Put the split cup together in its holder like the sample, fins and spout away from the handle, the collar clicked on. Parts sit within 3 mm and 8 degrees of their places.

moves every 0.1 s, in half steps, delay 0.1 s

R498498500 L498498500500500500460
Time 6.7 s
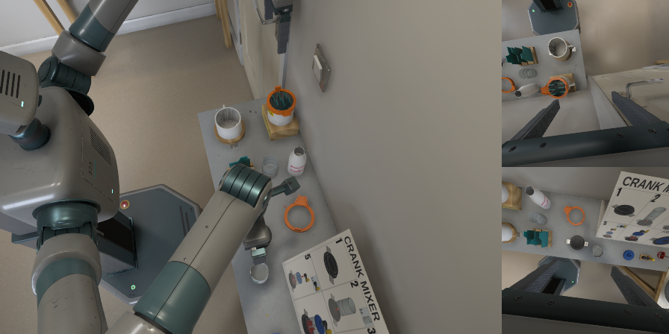C565 R490694297500600500525500403128e445614225 L507689443500600500474500597128e427636469

L492500495500494500460
L485502487500486500460
L471508471500470500460
L456514452500450500460
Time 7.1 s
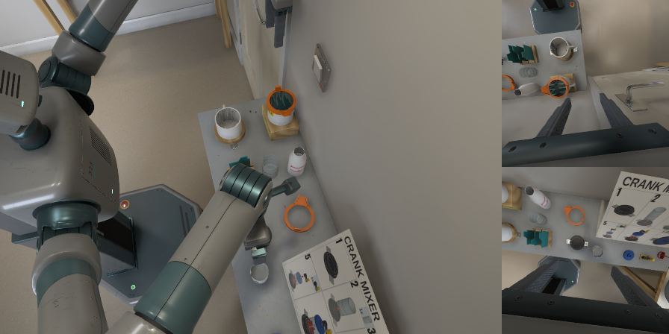C565 R491694297500600500525500403128e445614225 L505690441500600500467500594048e426636470

L444522434500430500478
L441528422500414500500e480476500
L444532414500406500500e487470491
L450532413498402500500e494468481
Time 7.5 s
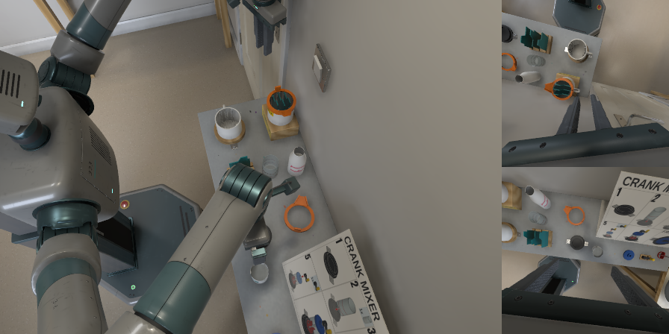C565 R490694297500600500525500403128e445614225 L496694429500600501429500571026e422632470

L458534414498400500500e502470474
L464536414498400500500e509470467
L470536417498400500500e514470459
L476538417498400500500e518470454
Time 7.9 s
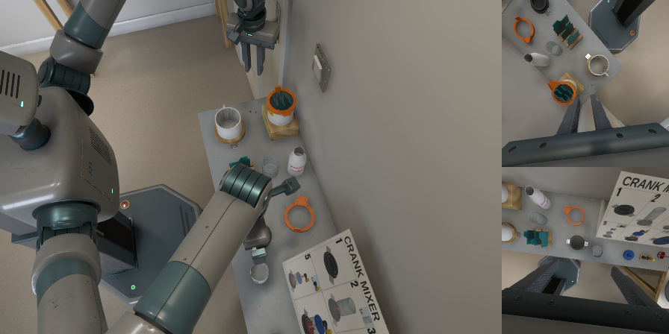C565 R491694297500600500525500403128e446614225 L490701415500600501402500520026e422626465

L480538418498398500500e521468448
L482538418498398500500e524468440
L483538420498400500500e524466434
L483538420500400500500
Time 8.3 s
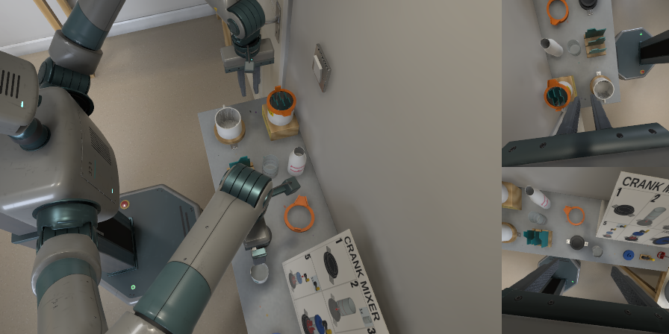C565 R491694297500600500525500403128e446614225 L488708401500600500407500462026e426620456

L483538420500400500500
L483538420500398500500
L483538420498398498500
L485540420498400498500e527484424
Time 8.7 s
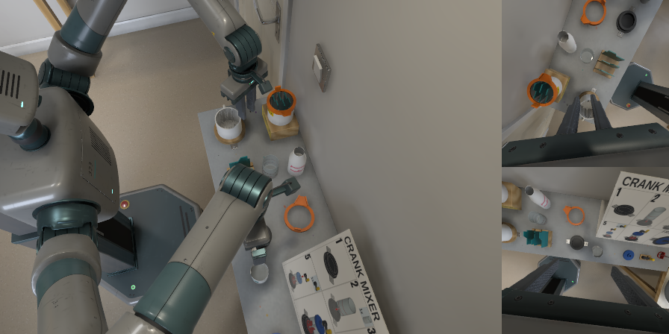C565 R491694296500600500525500403128e446614225 L485714387499600501444500417026e430614442

L485544420498400498500e530488420
L483552420500400500500e532494415
L485564426500408500500e539508423
L486576436500418500500e543518430
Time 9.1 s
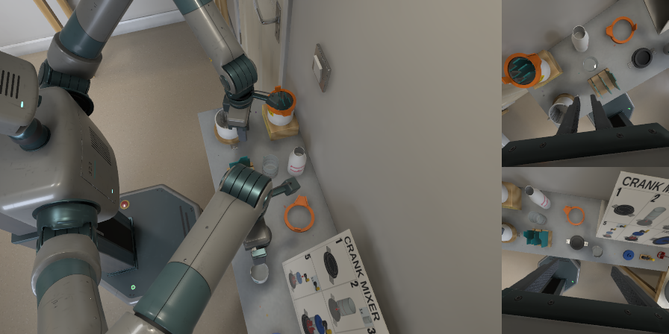C565 R491694296500600500525500403128e446614225 L483723373500600501498501400026e434612428

L490574455498440500500
L492562473498464498500
L495540489
L496522498500494498500
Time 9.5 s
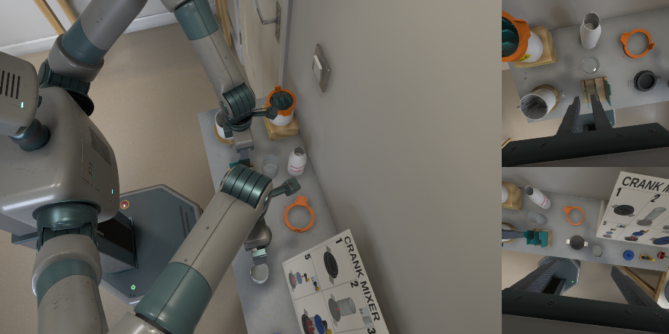C565 R491694296500600500525500403128e446614225 L482734367500600500525500403026e440615420

L498506500
hold
hold
hold
hold
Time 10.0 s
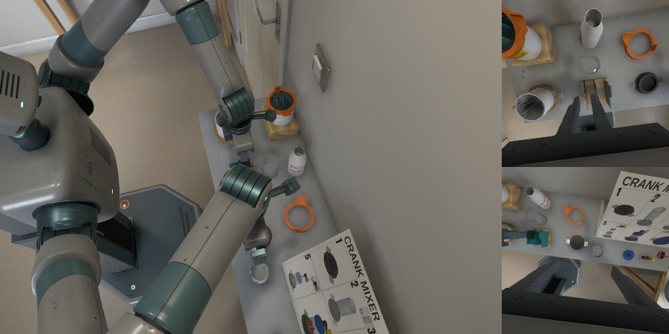C565 R491694296500600500525500403128e446614225 L482735367500600500526500403026e440615419

L496496502
L496496504
hold
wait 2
L496500502
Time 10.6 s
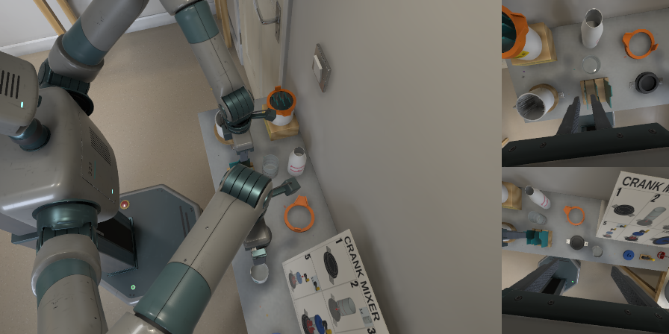C565 R491694296500600500525500403128e446614225 L482735367500600500526500403026e440615420

L498508500
L498520500e517524510
L498534500e527538517
L500540502498500500500
L500538502
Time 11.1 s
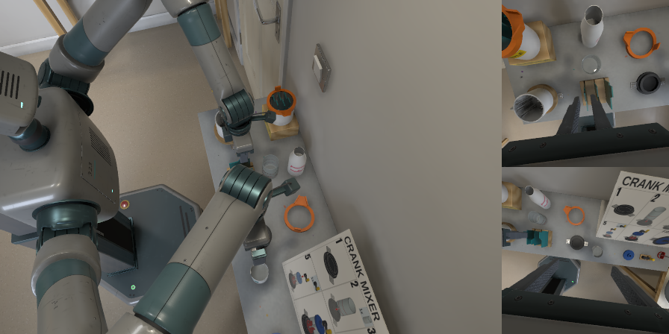C565 R491694296500600500525500403128e446614225 L482739367500600500526500403026e443619421

L498528502e521530510
L496516500
hold
hold
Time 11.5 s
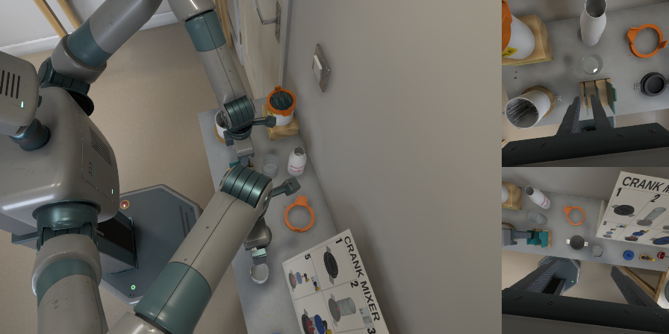C565 R491694296500600500525500403128e446614225 L482744367500600500526500403026e445622422

L498500502500500500474
hold
hold
hold
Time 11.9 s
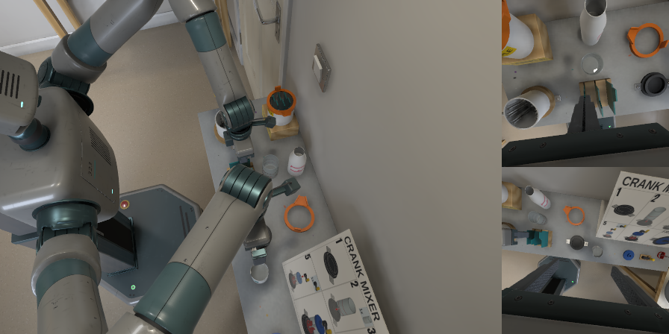C565 R491694296500600500525500403128e446614225 L482744367500600500526500403002e445623422

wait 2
L498484502
L498464502
L498426504500502500500
L495396508500508500500
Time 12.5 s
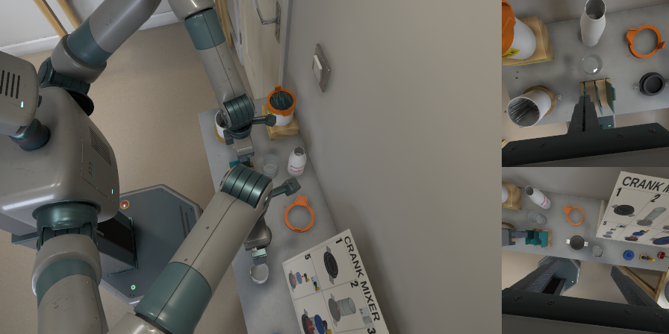C565 R491694296500600500525500403128e446614225 L482739367500600500526500403002e443620424

L491384527500532500500
L485394549500558500500
L481422571500582502500
L480448583500594502500
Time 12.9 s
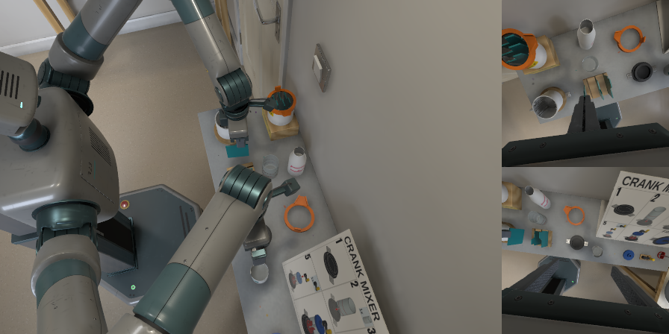C565 R490694296500600500525500403128e446614225 L480721374500600500498500400002e435616436

L480472588500602502500e472536602
L478484588500604500500
L476490588502606500500
L476494588502604500500
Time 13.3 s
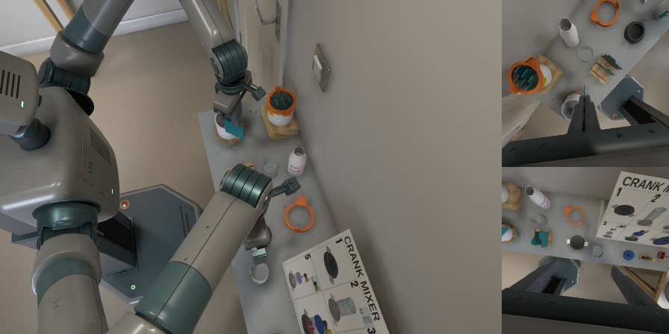C565 R491694297500600500525500403128e446614225 L477718388500600500442500419002e430622454

L478500586502602500500e470550586
L480506581500596500500e469548577
L484514563500574500500
L488518541500550500500
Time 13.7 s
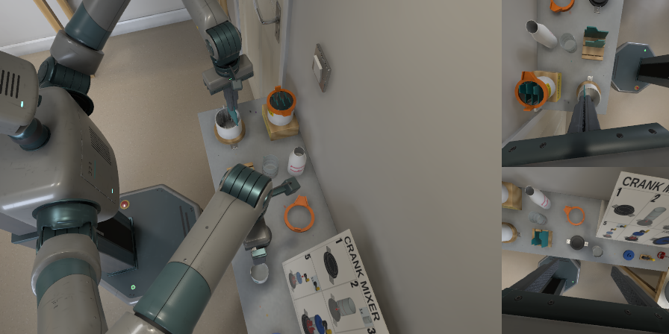C565 R491694297500600500525500403128e446614225 L474718402500600500408500461002e424630467

L492514521502526500500
L495508510
L498502502502504500500
hold
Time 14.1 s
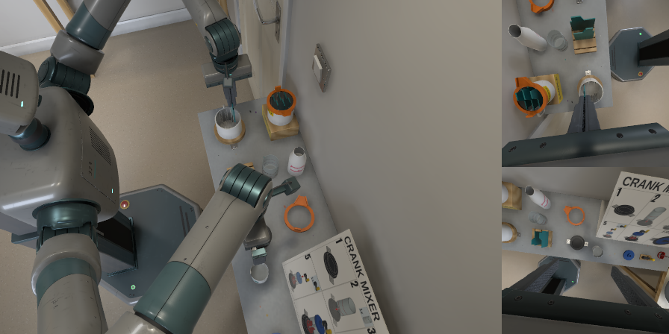C565 R491694297500600500525500403128e446614225 L473720404500600501404500472002e423633470

L498498500
hold
L498502500
L498508500498500500500
L498518500
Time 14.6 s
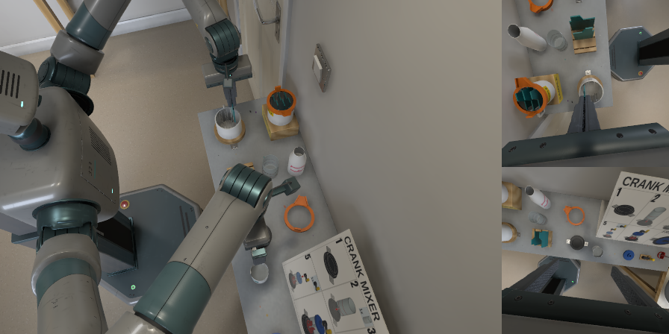C565 R491694297500600500525500403128e446614225 L474721404500600501404500472002e424633470

L498528500
L498540502
L498552500
L498562500
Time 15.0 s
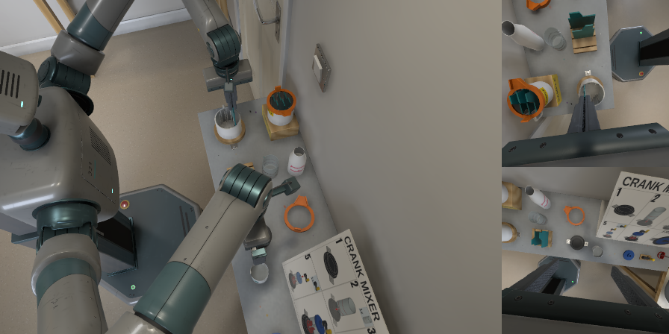C565 R491694297500600500525500403128e446614225 L474727404499600500404499472002e426636470

L498570500e524532498
L498566500
L498556500
L498540500
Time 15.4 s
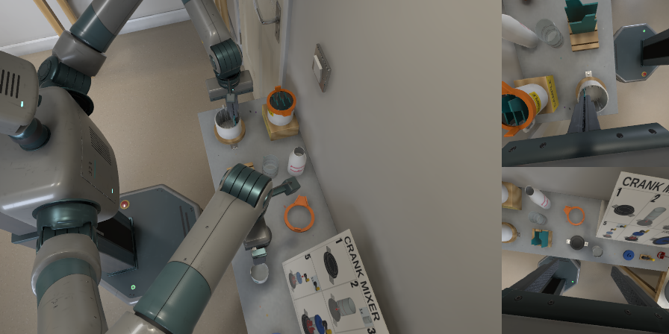C565 R491694297500600500525500403128e446614225 L474739404499600500404499472002e429641470

L498530502
L498518502
hold
L498502500
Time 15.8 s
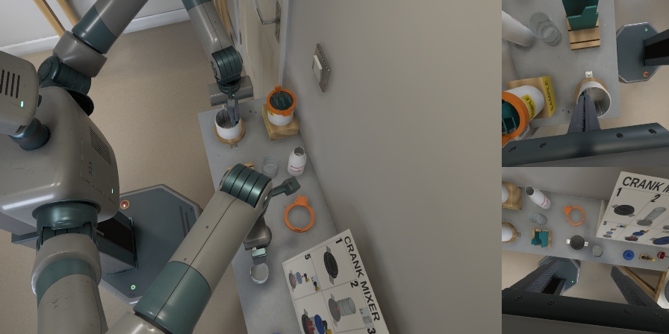C565 R491694297500600500525500403128e446614225 L474743404500600500404500472002e430644470

hold
hold
hold
L498498500500500500510
L498498500500500500508
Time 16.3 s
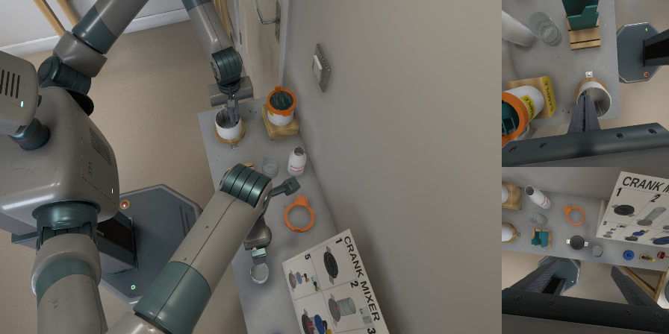C565 R491694297500600500525500403128e446614225 L474743404500600500404500472012e431644470

hold
hold
L498496502
L498484502
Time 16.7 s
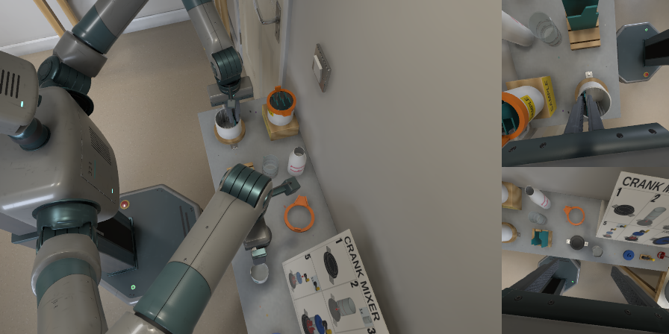C565 R491694297500600500525500403128e446614225 L474743404499600500404500472010e431644470

L498468500500502500500
L499446492500508500500
L500434478500520500516
L501440452500546500500e513472469
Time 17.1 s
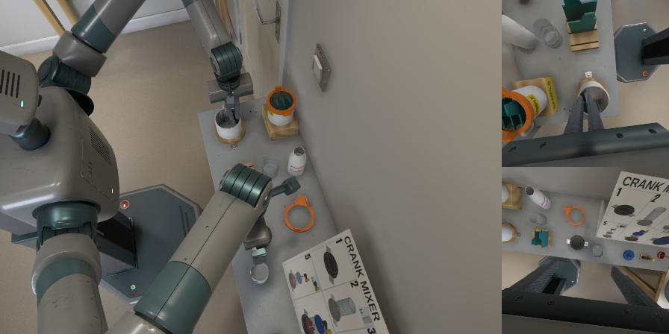C565 R491694297500600500525500403128e446614225 L474736403500600500403500477022e429640470

L503454426500572500500e535482451
L505474406500590500500e552496439
L506490398500598500500e561508431
L506500394500602500500
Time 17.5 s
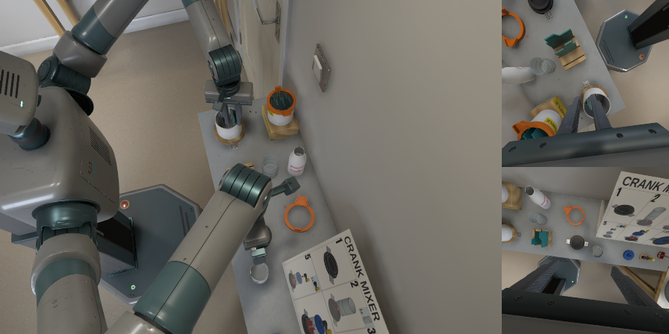C565 R491694297500600500525500403128e446614225 L475730389500600501403500523026e436638460

L506502394500602500500
L504502394498602500500
L504504394498602500500e559530423
L503510400498598500500e553528423
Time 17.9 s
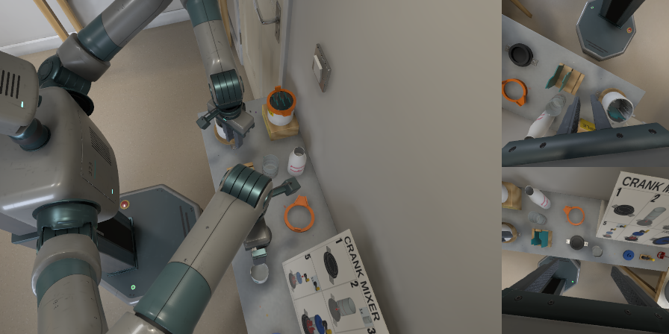C565 R491694296500600500525500403128e446614225 L476731371500600501433499574026e447642448

L505516408498590500500
L503522430498568500500
L502524456498544500500
L500516480500522498500
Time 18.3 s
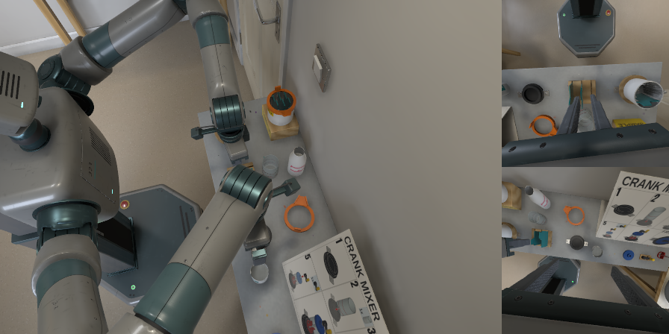C565 R491694296500600500525500403128e446614225 L477734358499600500470499595026e454647437

hold
hold
hold
L496510500
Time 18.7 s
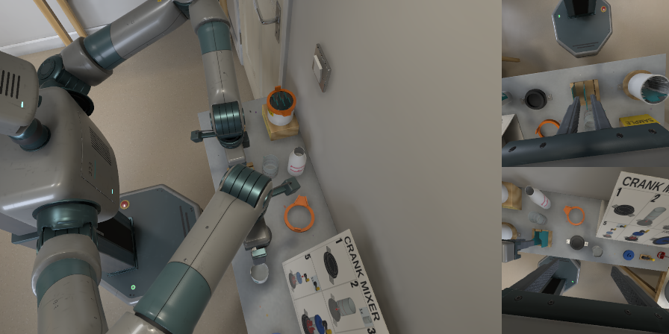C565 R491694297500600500525500403128e446614225 L477735357500600501474499597026e454648436

L496520500
L496534502
L498540502498500500500
L498538502
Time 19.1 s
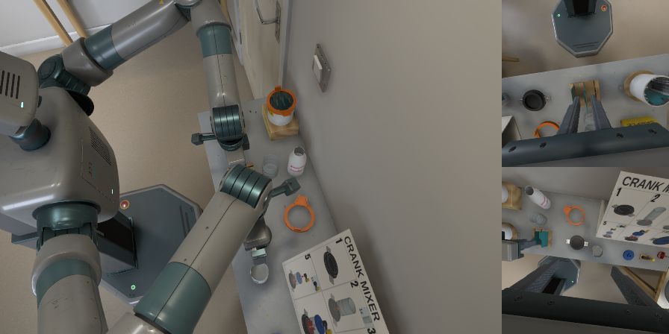C565 R491694296500600500525500403128e446614225 L477740357500600501474499597026e455651436

L498528502
L498516502500500500500
hold
hold
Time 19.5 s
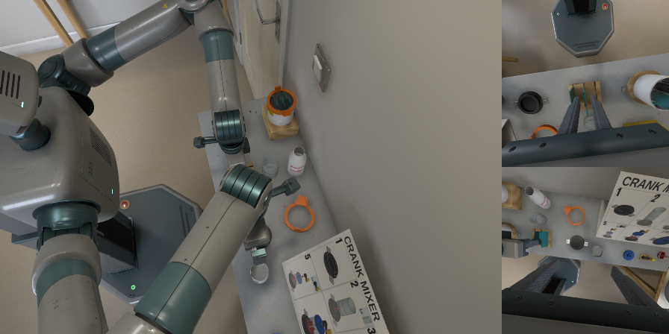C565 R491694296500600500525500403128e446614225 L477744357500600500474500597026e456653436

L498498500500500500474
hold
hold
hold
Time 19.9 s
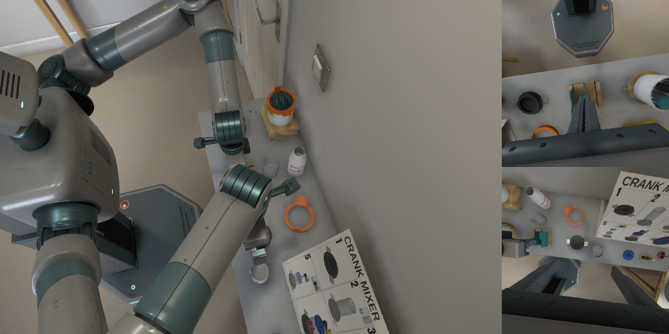C565 R491694296500600500525500403128e446614225 L477744357500600500474500597002e456653436

L496500502
hold
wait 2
L498484502
L498466502
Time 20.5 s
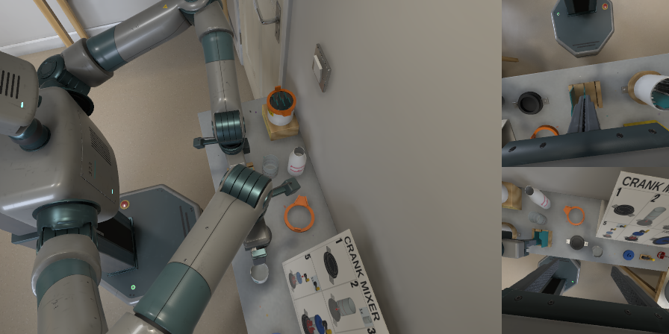C565 R491694296500600500525500403128e446614225 L477744357500600500474500597002e456653436

L498432502e486460503
L497402506500496500500e477444506
L492378519500480500500e462426519
L486374539500460500500
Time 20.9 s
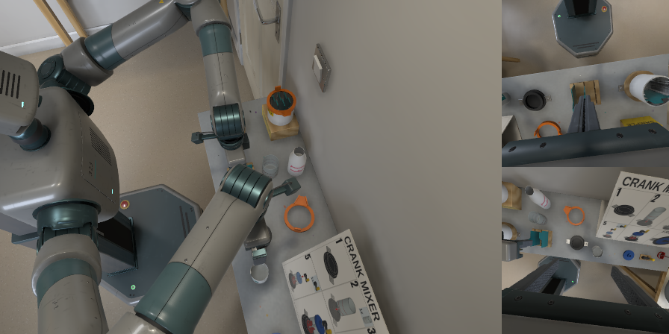C565 R491694296500600500525500403128e446614225 L477732357500600500472500596002e453644437

L478394562500438500500
L474424582500418500500
L471456592500408500500e433454572
L469476597500402502500e433462572
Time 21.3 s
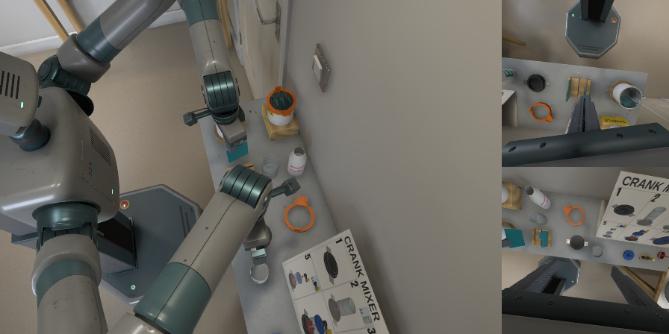C565 R491694296500600500525500403128e446614225 L474716368500600500439500579002e442634448

L469486597500402502500e431468570
L469490597500400500500e431474570
L469494597500400500500e430478566
L469500596500402500500e430482564
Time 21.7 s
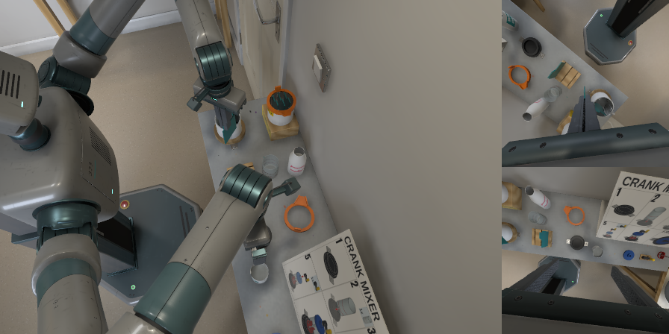C565 R491694296500600500525500403128e446614225 L469714384500600500406500533002e430628460

L469514590500408500500e436490556
L472526580500418500500
L481536556502442500500
L489536533502468500500
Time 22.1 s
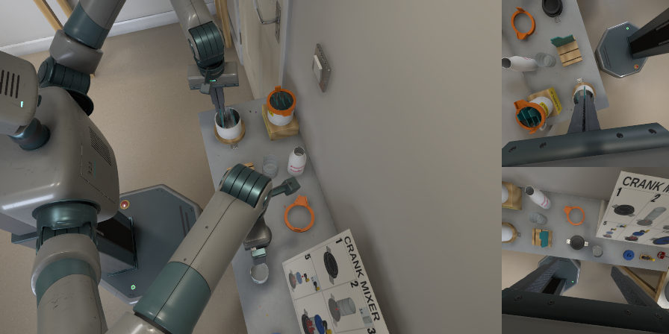C565 R490694297500600500525500403128e446614225 L465716398500600499402500482002e420628469

L495526514502486500500
hold
hold
hold
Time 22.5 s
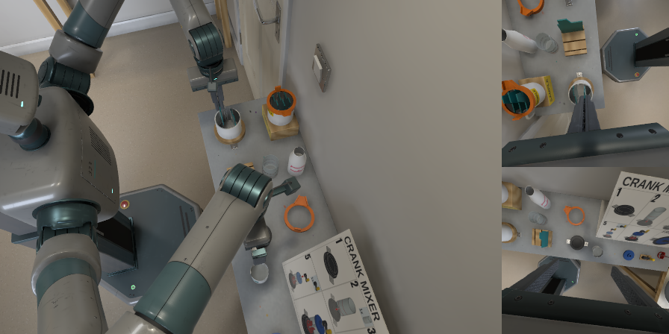C565 R491694297500600500525500403128e446614225 L464721401500600500404500472002e420629470

hold
hold
L498506500
L498514498
L498524498
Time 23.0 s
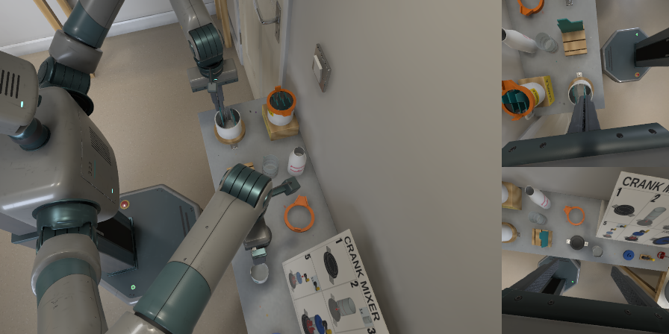C565 R491694297500600500525500403128e446614225 L464722401500600500404500472002e421629470

L498532500
L498546500
L498556500e522524498
L498566500e526530496
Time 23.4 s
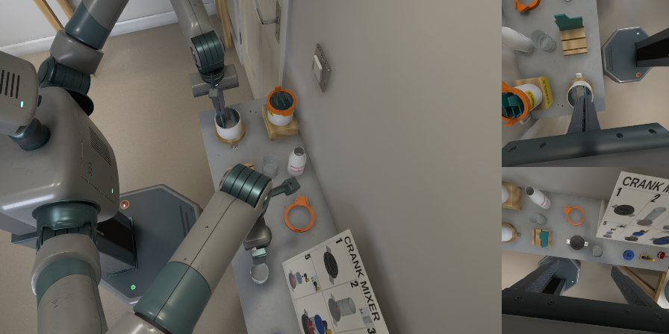C565 R491694297500600500525500403128e446614225 L464729401500600500404500472002e424632469

L498570502e528532497
L496562502
L496550502
L498534500
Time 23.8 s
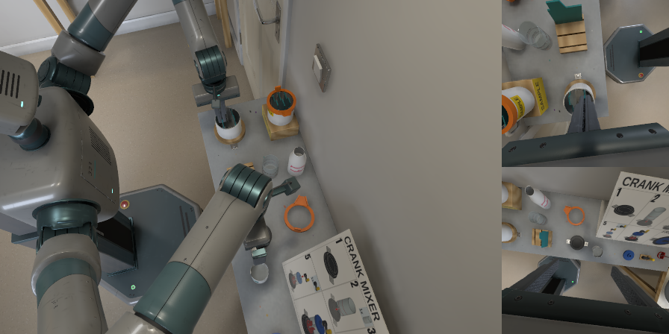C565 R491694297500600500525500403128e446614225 L464740401500600500404500472002e428637469

L498524500
hold
L498506500
hold
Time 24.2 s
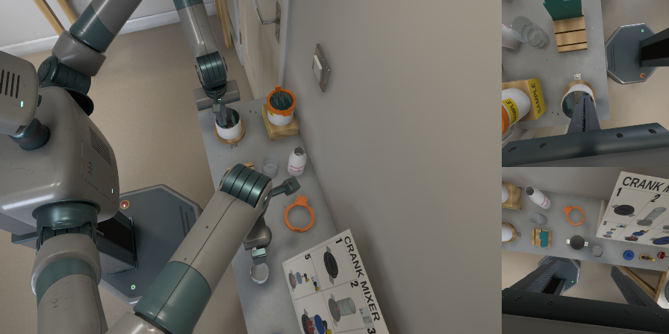C565 R491694297500600500525500403128e446614225 L464743401500600500404500472002e429639469

hold
L498500500500500500510
L498500500500500500508
hold
hold
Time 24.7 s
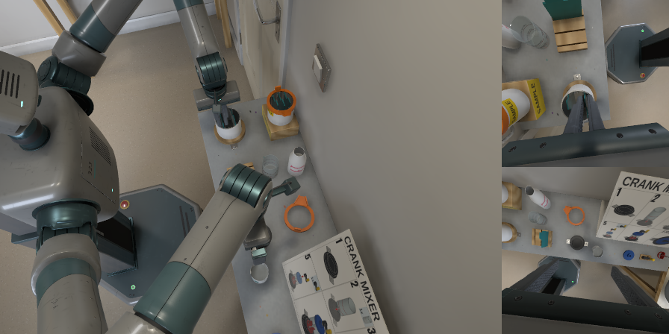C565 R491694297500600500525500403128e446614225 L464743401500600500404500472010e429639469

L498490502
L498476502
L500456496500496500500
L503436486500488500500e487464489
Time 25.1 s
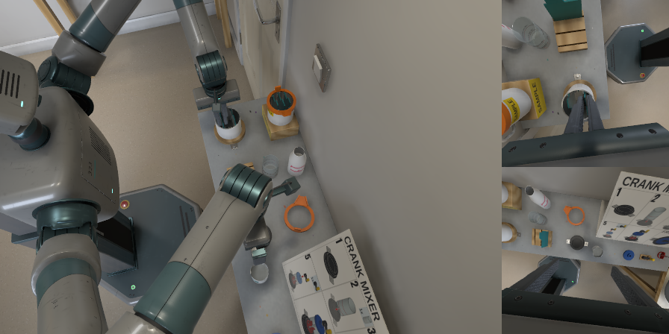C565 R491694297500600500525500403128e446614225 L464740401500600500404500472010e428638469

L513432465500470500516e501454466
L528444436500444500500e524450434
L541464409500422500500e547454406
L548484394500406500500e559460385
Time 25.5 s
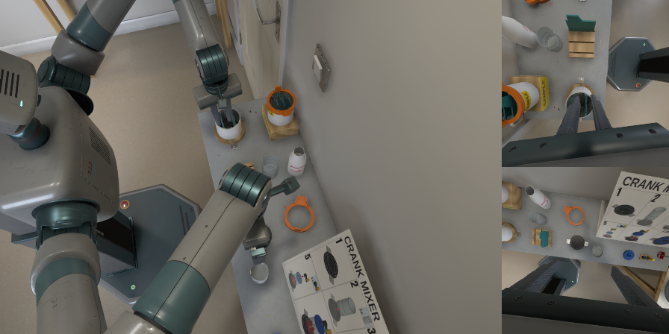C565 R490694297500600500525500403128e446614225 L468731392500600500415500447026e430629460

L551496386500400500500e560466375
L551502384498398498500e556472371
L553502384498396498500e551476368
L553502384498396498500e545480366
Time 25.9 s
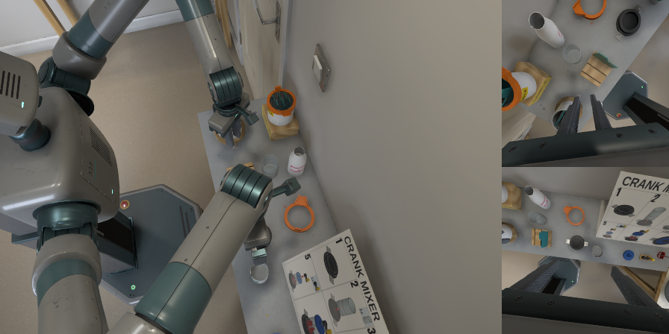C565 R491694296500600500525500403128e446614225 L477731373499600500459500409026e440624438

L551506388498400498500
L546512398500408498500
L538518417500424498500
L525522444500448498500
